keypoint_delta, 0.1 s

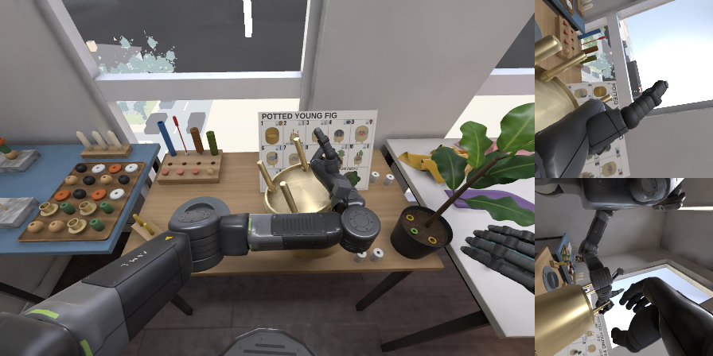R 360 372 167, -48 42 77, -76 -64 -12, 39, tips 14 20 124, 21 74 125, 4 74 126, -12 74 121, -28 76 109. L 169 341 432, 46 -30 84, 78 -32 -54, 0, tips 112 -48 60, 21 -42 65, 5 -40 64, -4 -31 60, -26 -41 72. Base. Head 3 46. Camera 685, 0 74 68, 100 0 0

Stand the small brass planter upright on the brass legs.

R500500500503503501496497500t500500500i499500500r500500500l500499500 L467499508496490497499493498t500499501i501496500m500499499r501500499l500500500 B500500500
